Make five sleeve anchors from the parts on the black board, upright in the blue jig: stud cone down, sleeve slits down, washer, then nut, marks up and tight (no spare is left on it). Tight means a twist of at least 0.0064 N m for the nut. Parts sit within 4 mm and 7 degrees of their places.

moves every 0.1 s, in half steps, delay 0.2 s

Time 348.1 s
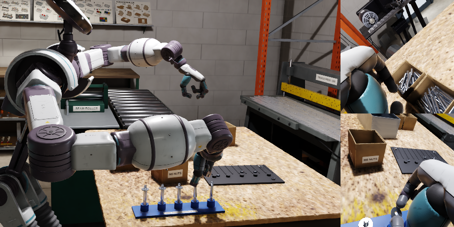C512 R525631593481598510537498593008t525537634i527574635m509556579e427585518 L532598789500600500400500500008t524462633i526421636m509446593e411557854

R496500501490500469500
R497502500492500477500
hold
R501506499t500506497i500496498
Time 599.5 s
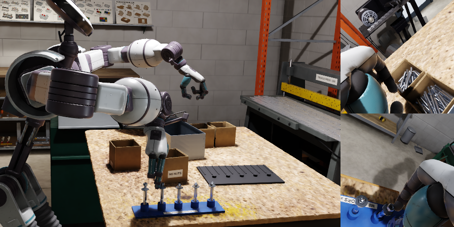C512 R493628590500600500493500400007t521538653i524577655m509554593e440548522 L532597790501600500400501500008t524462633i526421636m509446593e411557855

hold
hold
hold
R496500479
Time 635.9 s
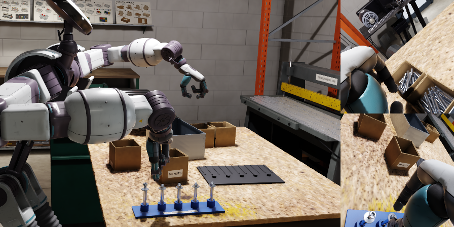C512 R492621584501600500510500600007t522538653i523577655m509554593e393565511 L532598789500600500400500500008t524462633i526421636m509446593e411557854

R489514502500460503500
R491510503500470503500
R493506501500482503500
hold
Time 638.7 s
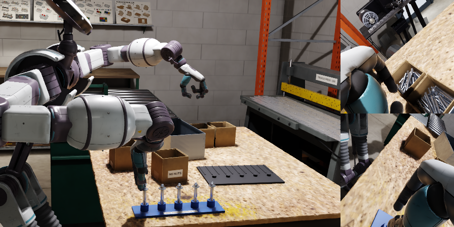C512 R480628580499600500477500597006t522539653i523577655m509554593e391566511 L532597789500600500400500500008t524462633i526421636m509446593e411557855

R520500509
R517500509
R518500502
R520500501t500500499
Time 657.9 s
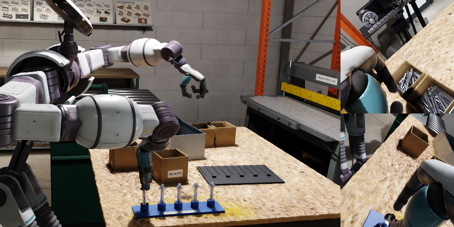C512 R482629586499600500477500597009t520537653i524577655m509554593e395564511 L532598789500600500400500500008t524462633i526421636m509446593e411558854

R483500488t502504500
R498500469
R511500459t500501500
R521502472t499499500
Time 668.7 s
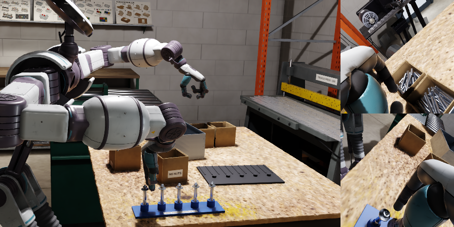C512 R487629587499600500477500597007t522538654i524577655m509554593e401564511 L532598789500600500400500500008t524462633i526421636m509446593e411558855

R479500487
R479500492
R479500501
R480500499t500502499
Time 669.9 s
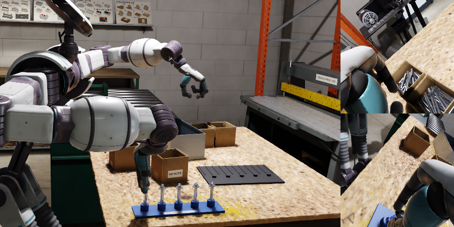C512 R483629580499600501477499597006t521539653i524577655m509554593e393564511 L532597789500600500400500500008t524462633i526421636m509446593e411558855

R518500499
R521500502
R518502510i500497500
R508502526i500497500
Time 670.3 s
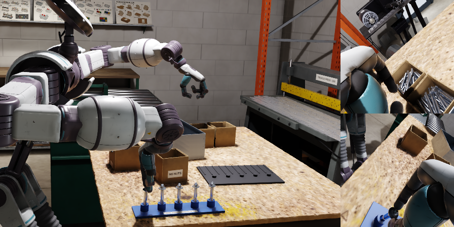C512 R487628581499600500477499597007t521539653i523579655m509554593e398564511 L532597789500600500400500500008t524462633i526421636m509446593e411558855

R496500537t500499501i500499500
R484498529
R476500512
R476500495
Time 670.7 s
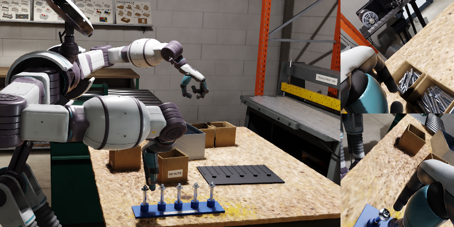C512 R487629587499600500477500597007t521538653i524577655m509554593e401564511 L532598789500600500400500500008t524462633i526421636m509446593e411558855

R481500488
R480500491
R479502501t501501499
R480500499
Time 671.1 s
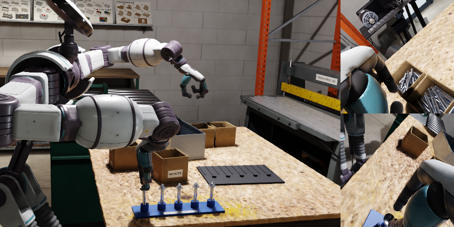C512 R482629585499600500477500597008t521538654i524577655m509554593e395564511 L532597789500600500400500500008t524462633i526421636m509446593e411558855

R483500491t501502499
R495500474
R508500462
R519500471
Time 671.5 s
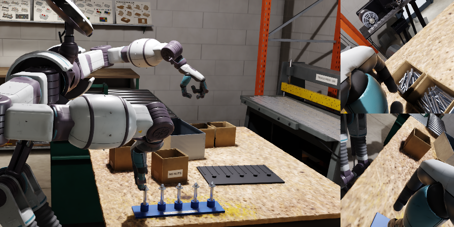C512 R479629583499600500477500597006t521539653i524577655m509554593e391564511 L532598790500600500400500500008t524462633i526421636m509446593e411558855

R526500490
R523500504
R518500510
R517502506
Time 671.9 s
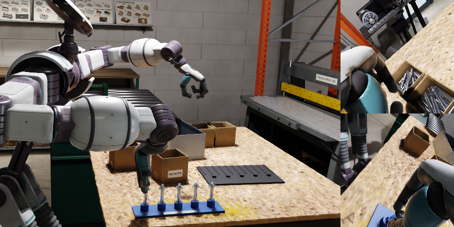C512 R484628580499600501477499597006t521539653i524577655m509554593e394564511 L532598789500600500400500500008t524462633i526421636m509446593e411558855

R518502499
R518502502
R518502510
R508502526
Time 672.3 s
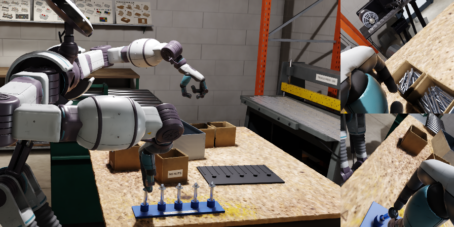C512 R487628581499600500477499597007t521539653i523579655m509554593e398564511 L532598790500600500400500500008t524462633i526421636m509446593e411558855

R496500537
R484498529
R478498512
R479500495
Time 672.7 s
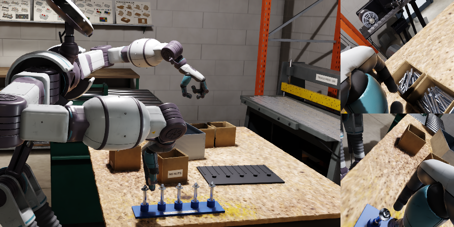C512 R487629587499600500477500597007t521539653i524577655m509554593e401564511 L532598789500600500400500500008t524462633i526421636m509446593e411558855

R479500487
R479500492
R479500501t500500501
R480500499
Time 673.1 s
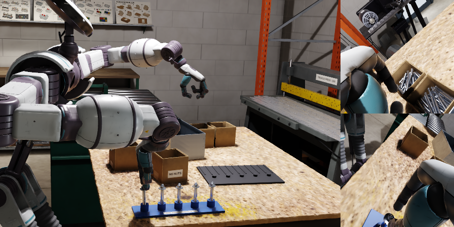C512 R482629585499600500477500597007t521538653i524577655m509554593e395564511 L532597789500600500400500500008t524462633i526421636m509446593e411558855

R483500491t501501500
R495502474t501502500
R507502463e492506500
R519502471
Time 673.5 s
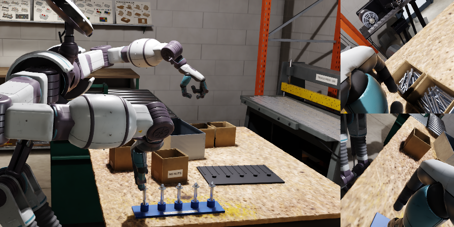C512 R479628584499600500477500597007t521539653i524577655m509554593e391564511 L532598790500600500400500500008t524462633i526421636m509446593e411558855

R524500488
R523496504
R517500512
R517500506
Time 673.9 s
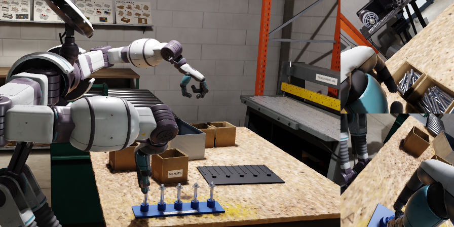C512 R483629580499600501477499597007t522539654i523578655m509554593e394565511 L532597789501600500400501500008t524462633i526421636m509446593e411559855

R518500499
R520502501
R520504506
R512502507
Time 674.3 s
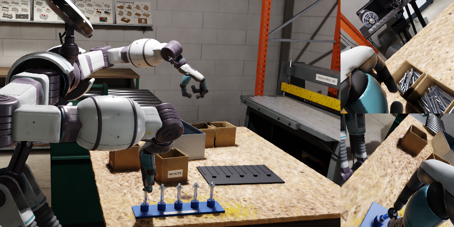C512 R487628581499600500477499597007t522539654i523579655m509554593e398565511 L532597790500600500400500500008t524462633i526421636m509446593e411559855

hold
hold
hold
hold
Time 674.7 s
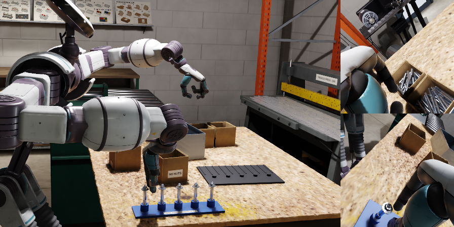C512 R489629582499600500477500597006t522539654i524577655m509554593e400565511 L532598789500600500400500500008t524462633i526421636m509446593e411559855

hold
R495500518e504484502 Le497482500
R490500534
R485498531
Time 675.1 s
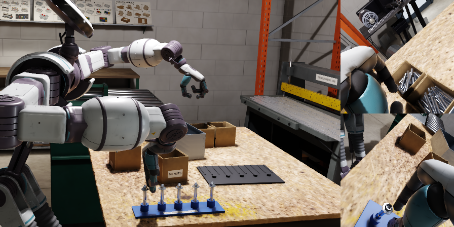C512 R489629582499600500477499597006t522539654i524577655m509554593e400565511 L532598789500600500400500500008t524462633i526421636m509446593e411559855

R477506513
R479498495
R479500487
R479500492t500500499
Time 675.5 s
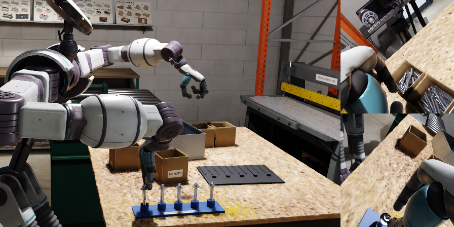C512 R485629587499600500477500597007t521539654i524577655m509554593e398563511 L532598790500600500400500500008t524462633i526421636m509446593e411557854

R477500499
R480500499
R483500491t502502500
R495500474t501501500
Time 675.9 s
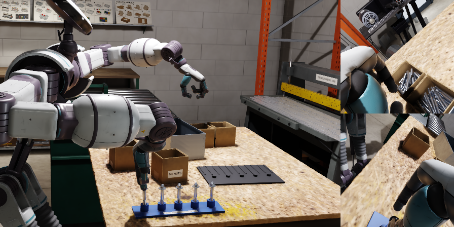C512 R480629586499600500477500597007t521538653i524577655m509554593e393562511 L532598789500600500400500500008t524462633i526421636m509446593e411557854

R508500462
R519500471
R526500490
R524500505
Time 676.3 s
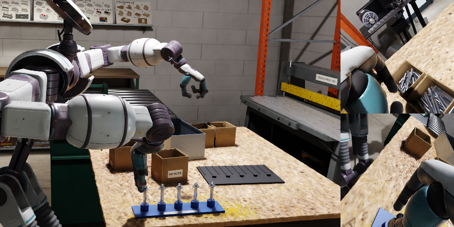C512 R481629580499600501477499597006t522539653i524577655m509554593e392562511 L532597789500600500400500500008t524462633i526421636m509446593e411557854

R518500510
R517502506
R518502499
R520502501
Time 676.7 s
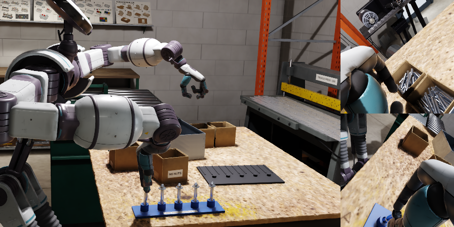C512 R485628581499600500477499597007t522539653i524578655m509554593e396563511 L532598790500600500400500500008t524462633i526421636m509446593e411557854

R520504509
R510502526
R496500537
R484498529
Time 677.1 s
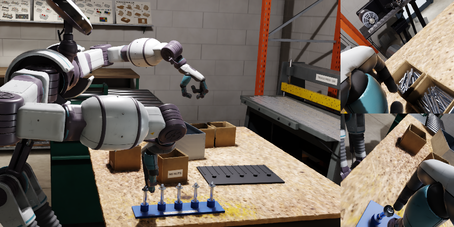C512 R488629583499600500477499597006t522539653i524577655m509554593e400563511 L532598789500600500400500500008t524462633i526421636m509446593e411557854

R476498512
R476500495
R481502488
R482502492
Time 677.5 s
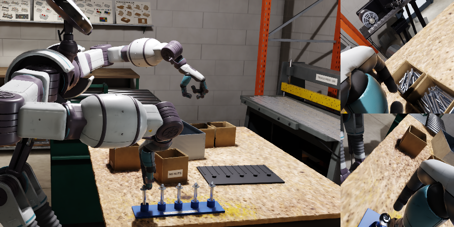C512 R484629587499600500477500597007t521539653i524577655m509554593e398563511 L532598790500600500400500500008t524462633i526421636m509446593e411557854

R479500501
R477500499t501501500
R480500491
R495500474
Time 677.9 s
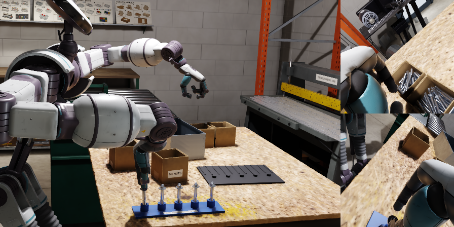C512 R480629586499600500477500597008t521538653i524577655m509554593e393562511 L532598789500600500400500500008t524462633i526421636m509446593e411557854

R510500464
R519502471
R524500488
R521500505
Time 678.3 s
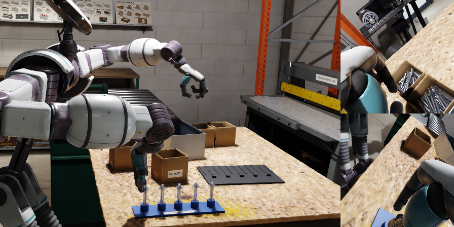C512 R481629580499600501477499597007t521539653i524577655m509554593e392562511 L532597789500600500400500500008t524462633i526421636m509446593e411557854

R518500510
R517500506
R518500499
R520502501
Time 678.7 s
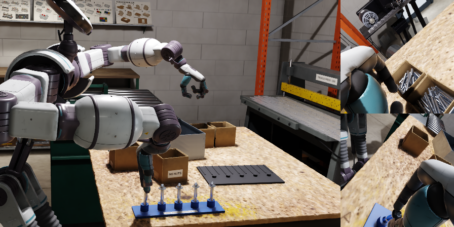C512 R485628581499600500477499597007t521539653i524578655m509554593e396562511 L532598790500600500400500500008t524462633i526421636m509446593e411557854

R520502509
R510502526
R497500538
R484500529
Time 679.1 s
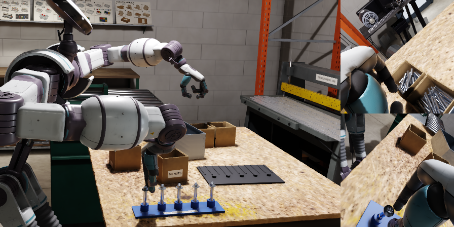C512 R488629583499600500477499597007t521539653i524577655m509554593e400563511 L532598789500600500400500500008t524462633i526421636m509446593e411557854

R476498512
R476498495
R481500488
R480502491
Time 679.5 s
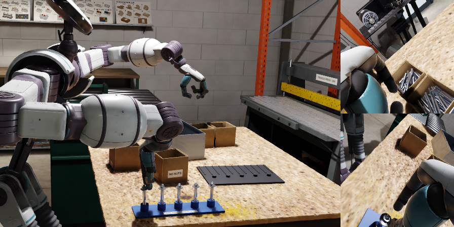C512 R485629587499600500477500597007t521539653i524577655m509554593e399563511 L532598790500600500400500500008t524462633i526421636m509446593e411557854

R479502501
R479500501
R480500491t502502500
R494500473
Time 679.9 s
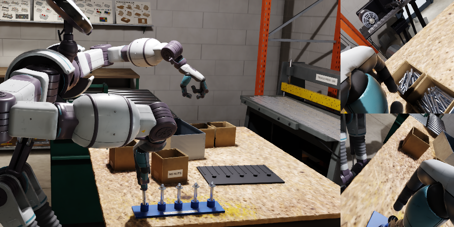C512 R480629586499600500477500597008t521538653i524577655m509554593e394562511 L532598789500600500400500500008t524462633i526421636m509446593e411557854

R510500464
R521502472
R524502488
R523500504
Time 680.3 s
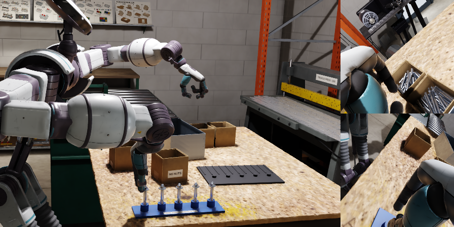C512 R481629580499600501477499597007t522539653i524577655m509554593e392562511 L532597789500600500400500500008t524462633i526421636m509446593e411557854

R518500510
R517502506
R518500499
R521500502
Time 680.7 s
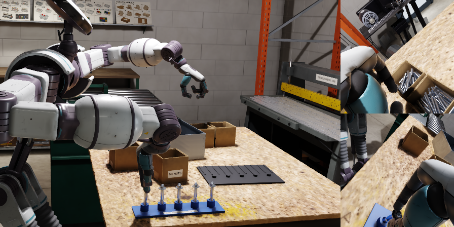C512 R485629581499600500477499597007t522539653i524578655m509554593e395562511 L532598790500600500400500500008t524462633i526421636m509446593e411557854

R522502506
R514504506
hold
hold
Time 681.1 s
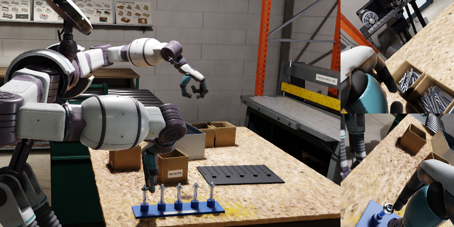C512 R489629582499600500477499597007t522539653i524577655m509554593e400563511 L532598789500600500400500500008t524462633i526421636m509446593e411557854

hold
hold
hold
hold
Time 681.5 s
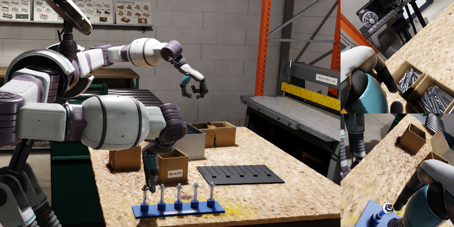C512 R488629582499600500477500597007t522539653i524577655m509554593e400563511 L532597789500600500400500500008t524462633i526421636m509446593e411557854

R501500499
hold
R500500500
hold
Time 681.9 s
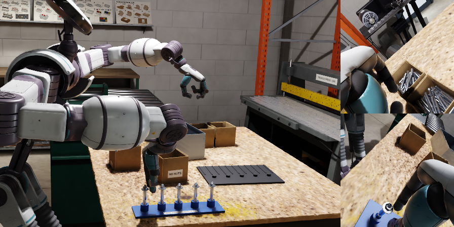C512 R489629582499600500477499597007t522539653i524577655m509554593e400563511 L532598789500600500400500500008t524462633i526421636m509446593e411557854

hold
R501476501i500501500
R501454504
R501448504
R500458503
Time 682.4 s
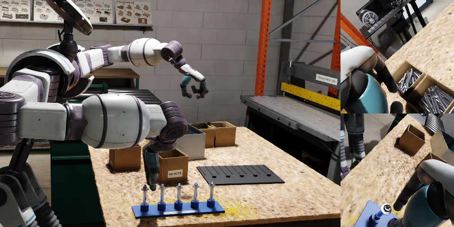C512 R489624582499600500477499597007t522539653i524578655m509554593e400562511 L532597789500600500400500500008t524462633i526421636m509446593e411557854

R501476501
hold
hold
hold
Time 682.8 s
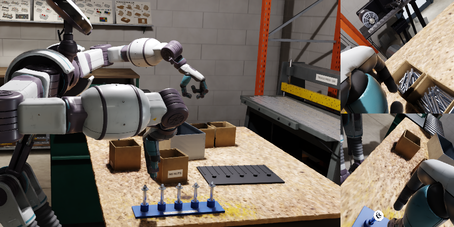C512 R489618583499600500477500597007t522539653i524578655m509554593e400562511 L532598789500600500400500500008t524462633i526421636m509446593e411557854

hold
Rt500494501i499507501
Rt499479503i498523503
Rt500465502i498540500
Rt500457497i499541496
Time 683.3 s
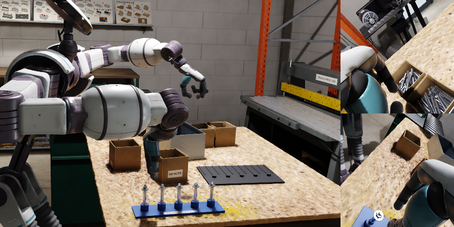C512 R489618583499600500477500597020t521531655i522587657m509554593e400562511 L532598789500600500400500500008t524462633i526421636m509446593e411557854

Rt501468495i500527495
hold
Ri500504499
hold
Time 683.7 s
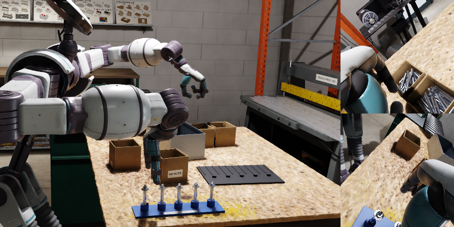C512 R489618582499600500477500597082t522489652i521628653m509554593e400562511 L532598789500600500400500500008t524462633i526421636m509446593e411557854

hold
hold
hold
R498520504t499508502i500499501
R498538510t499511502i500495502
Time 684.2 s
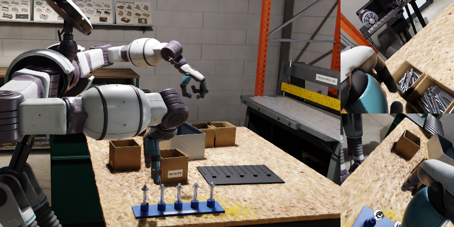C512 R489618582499600500477500597085t522487651i521630653m509554593e400562511 L532598789500600500400500500008t524462633i526421636m509446593e411557854

R500544511t500514502i500493502
R501534510t500512500i500491501
R500520506t500511500i500490501
Rt500509500i500490500
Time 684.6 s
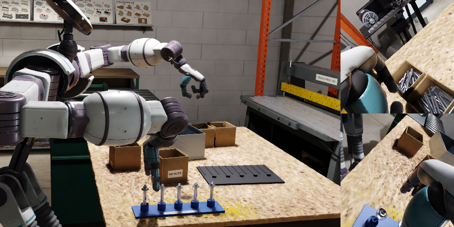C512 R489626585499600500477500597066t522502654i522621655m509554593e401563511 L532598789500600500400500500008t524462633i526421636m509446593e411557854

Rt500508498i500490500
Rt501509492i500490500
Rt502511484i500490495
Rt502510482i501490489
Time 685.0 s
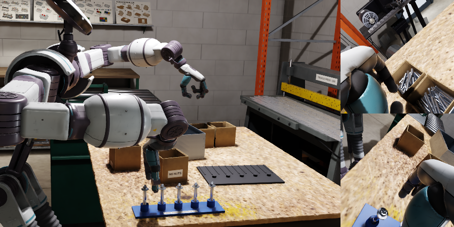C512 R489627585499600500477500597047t522514651i522608655m509554593e401563511 L532597789500600500400500500008t524462633i526421636m509446593e411557854

Ri502490484
Rt501506495i503491486
Rt500508499i502491492
Rt500510500i501491497
